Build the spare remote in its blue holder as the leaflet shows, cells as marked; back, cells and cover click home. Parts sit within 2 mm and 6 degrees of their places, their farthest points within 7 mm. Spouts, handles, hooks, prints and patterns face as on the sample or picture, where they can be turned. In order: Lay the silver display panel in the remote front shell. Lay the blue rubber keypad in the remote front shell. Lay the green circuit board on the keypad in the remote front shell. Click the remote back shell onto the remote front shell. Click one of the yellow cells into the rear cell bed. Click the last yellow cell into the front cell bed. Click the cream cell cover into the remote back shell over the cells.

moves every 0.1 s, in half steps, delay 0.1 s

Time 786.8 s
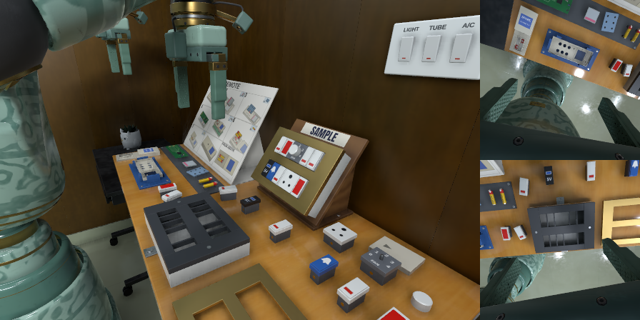C523 R478528362499600500562500421110e447498302 L413516437500600501561501421110e368459493

hold
B499498503
B497492511
B494484522
R501500496 B491477532
B489471541
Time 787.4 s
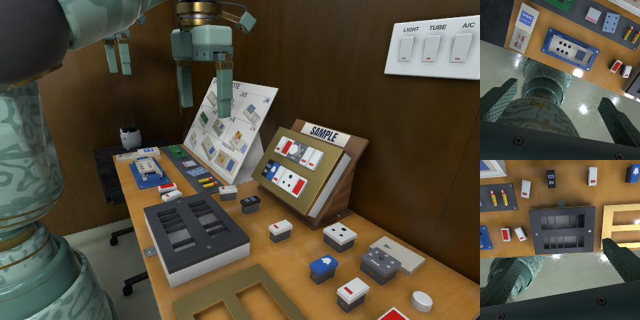C523 R480528364500600500565500424110e451498302 L413517436500600500565501424110e366459491

B487466548
L498498499 B486463552
B486461554
B486461554
B486463551
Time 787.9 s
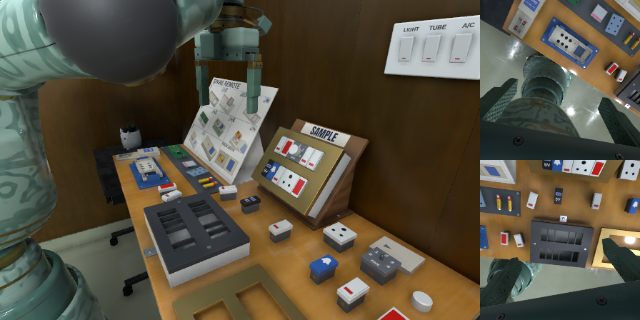C523 R489528371500600500577500436110e472498305 L410516430499600500577501436110e354459475

B487467546
R497498501 B490472539
B492479530
B495486519
B497494509
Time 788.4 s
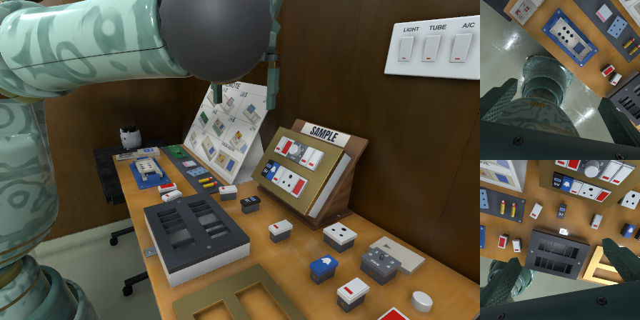C523 R497528379499600500586500450110e491498311 L410516424499600500586501450110e347459460

hold
hold
hold
hold
hold
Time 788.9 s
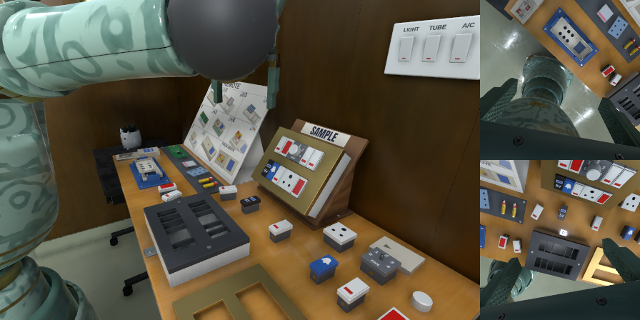C523 R497528379500600500587500450110e492498312 L409516424499600500587501450110e346459459

hold
hold
R500510500e502516504 L500510500e496492492
R500528503e505538506 L502526501e495494486
R500540503499500502500e506552509 L502538501e497506488
R499538502e505550506 L500538500e499514492
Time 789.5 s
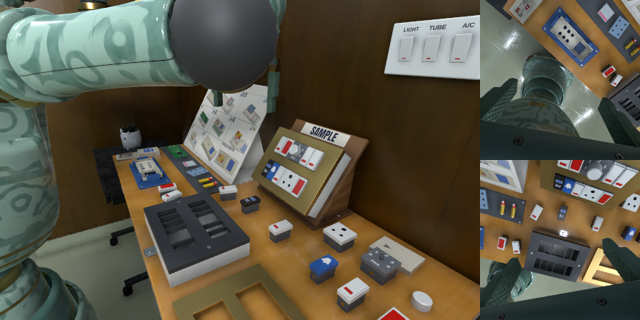C523 R497531379500600500587500450110e493502313 L409519424499600500587501451110e346458457

R498528499e502538501 L497526498e498510493
R498510496501500498500e498520499 Le498496493
Re498506499 L498500496
R497498498
hold
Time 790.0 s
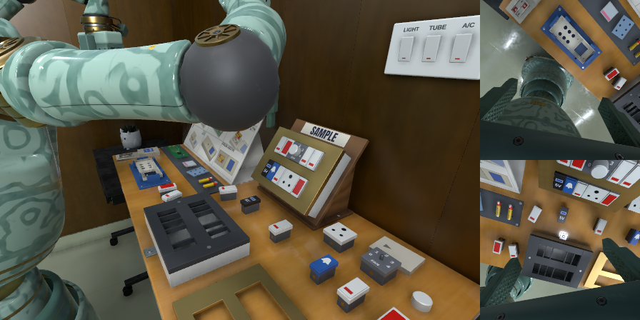C523 R497537379500600500587500450110e493510313 L409525424499600500587501450110e345460455

hold
R493500510500496500500 L488500509
R483498522500490500460 L476498522
R469500545500482500460 L455500544
R457506565500474500460 L440500560
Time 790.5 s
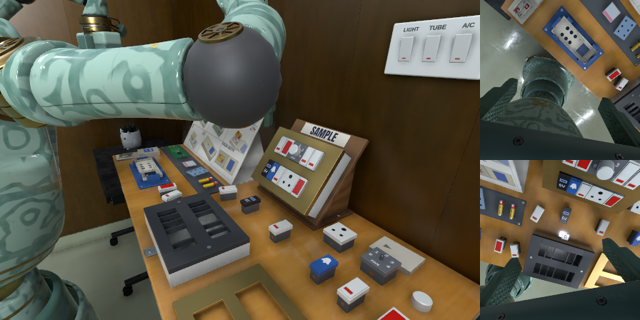C523 R496537382499600500588500453098e494509315 L407525426499600500587501451110e342460457

R447514578500470500478 L430500570
R445520584500466500500 L425500574
R444526585503464500500 L424500576
R445532584503464500500 L424498576
R445538581502466501500 L428498571
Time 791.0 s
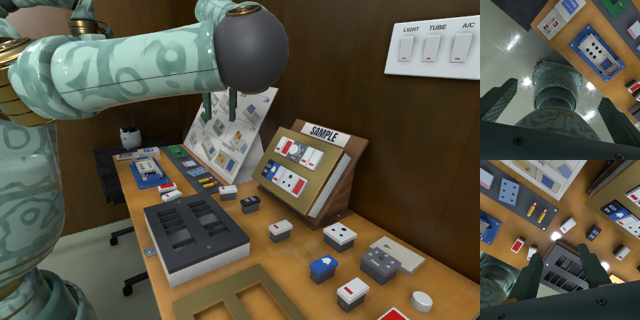C523 R484540400500600499597500477048e499503334 L391525442500600500587500450110e320464466

R446542582502466501500 L434500566502500501500
R448546581503464500500 L450500550
R449550579503464500500 L467498531
R451554576502464501500 L485498514
R452558574502464501500
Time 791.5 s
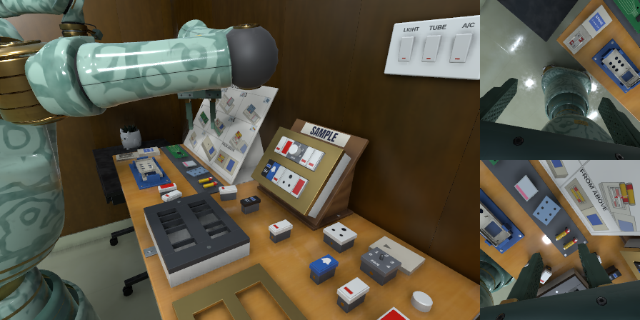C523 R468553424500600499599500513048e499505359 L374525459500600500587500450110e302470469

R454560573503466500500
R454562568503466500500
R461566559503470500500
R471564546501476498500
R483556527501484498500
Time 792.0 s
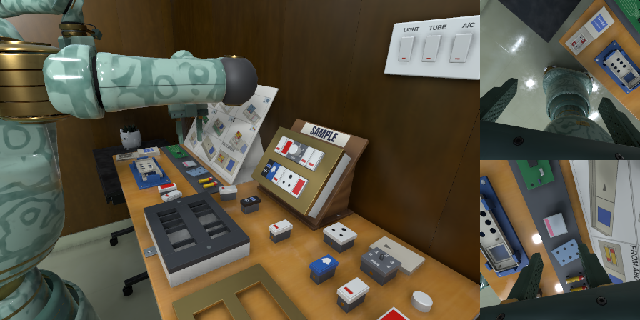C523 R456570443500600500590501543048e492517380 L373525460500600500587501450110e302471469

R490548513502492501500
R498532506
R500518503
R500508500501500498500
hold
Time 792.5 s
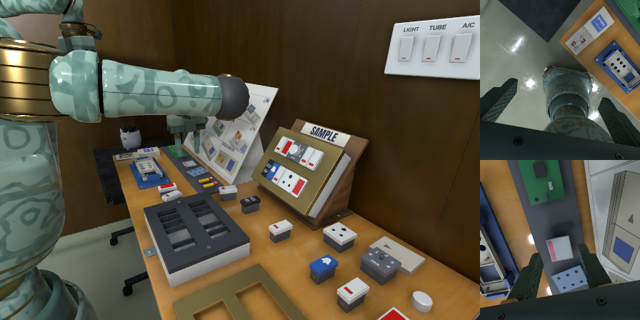C523 R453581447499600500586501550048e489524384 L374525460499600500587501450110e302470469

hold
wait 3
R501498498
hold
hold
R498498499
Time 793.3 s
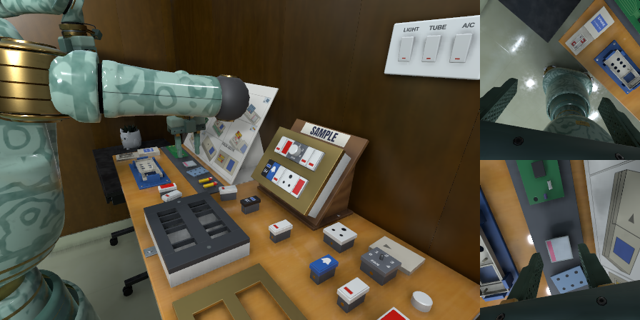C523 R453581447500600500586500550048e489524384 L373525460499600500587501450110e302471469

hold
R498500499
R501508496
R500516493
R500526493
R500532493
R501526496
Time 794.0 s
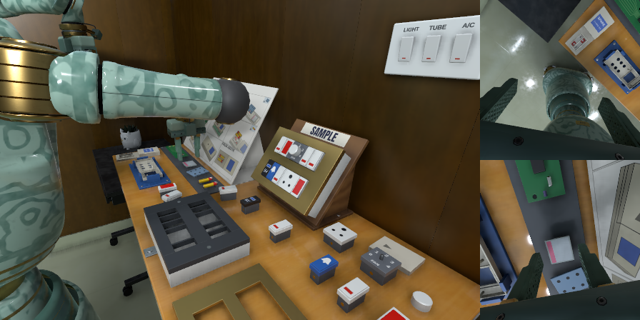C523 R453585446500600500586500550048e489526383 L374525460499600500587501450110e302471469

R500516497
hold
hold
R498498499500500500484
hold
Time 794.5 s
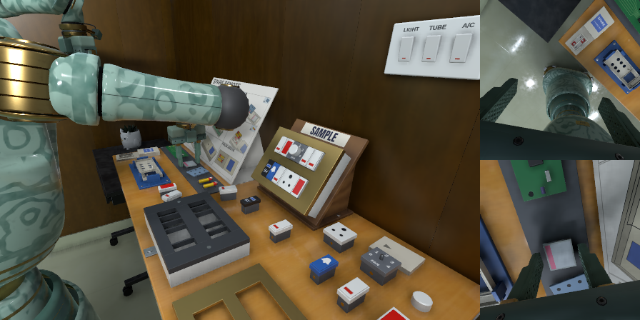C523 R454589445500600500586500550048e489529382 L373525460499600500587501450110e302471469

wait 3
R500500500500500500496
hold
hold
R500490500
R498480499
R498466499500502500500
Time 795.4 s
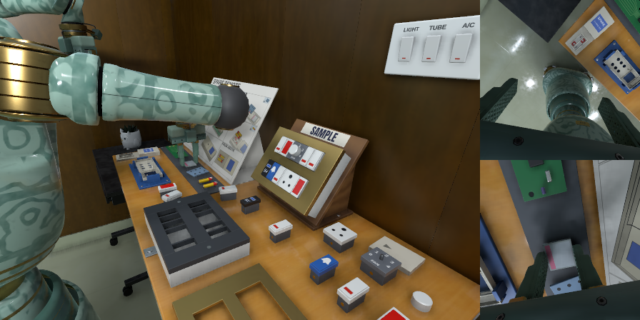C523 R454588445500600500586500550035e489528383 L374525460499600500587501450110e302471469

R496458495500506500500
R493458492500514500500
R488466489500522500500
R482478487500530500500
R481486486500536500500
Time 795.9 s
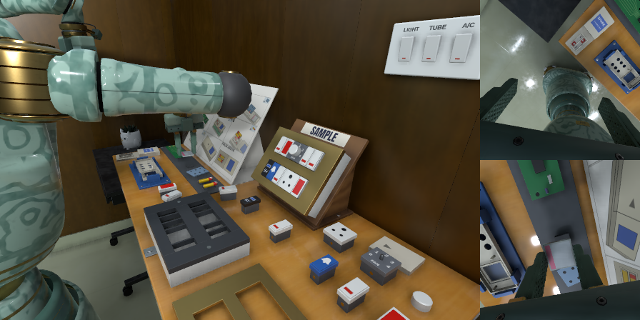C523 R452578444500600500591500542036e490522383 L373525460499600500587501450110e302471469

R478490483499538502500
R479492482499536502500
R479494482500536500500
R478494483500538500500
R478494483500536500500
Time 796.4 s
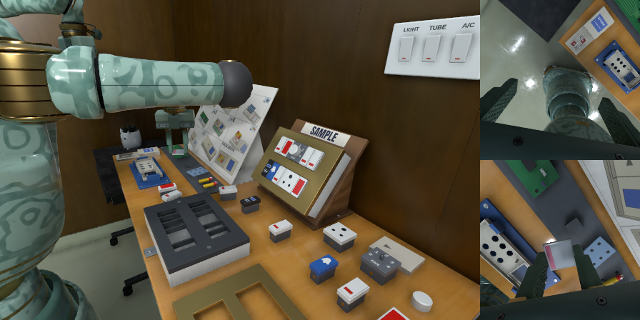C523 R447576440500600500599500512035e491517383 L373525460499600500587501450110e302471469

R477496481499536502500
R477498481499538502500
R479498482500538500500
R478498483500536500500
R476500482500536500500
